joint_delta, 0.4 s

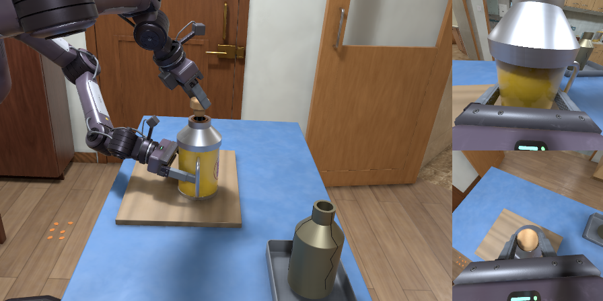R joints 110 27 -102 103 -62 -11 -37, 572 -9 273, 52 23 -82, 40 -92 0, 44. L joints 42 29 -97 92 47 -32 -132, 574 -8 83, 92 -34 -21, -34 -94 0, 102. Torso joints 779. Base. Camera 450 -925 613, 18 87 -46, 98 -18 5

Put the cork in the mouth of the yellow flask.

R483499490497515483492490 L500501501502498497500490 B500500500
